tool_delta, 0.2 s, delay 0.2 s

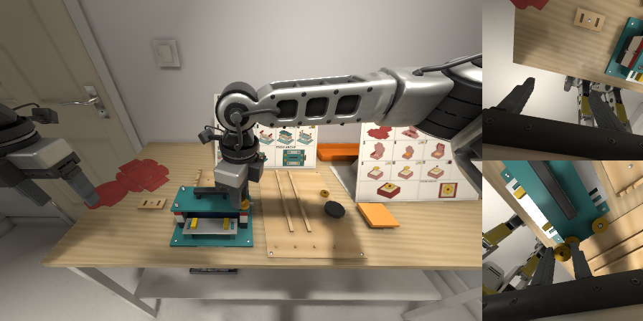R -3 291 241, 0 100 0, 39 0 92, 26. L -336 245 201, 0 100 0, 100 0 1, 87. Base. Head 0 37. Camera 436, 0 61 80, 100 0 0

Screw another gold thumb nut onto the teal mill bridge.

R570477484499501465474 L500500500500500500500 B500500500 E499500
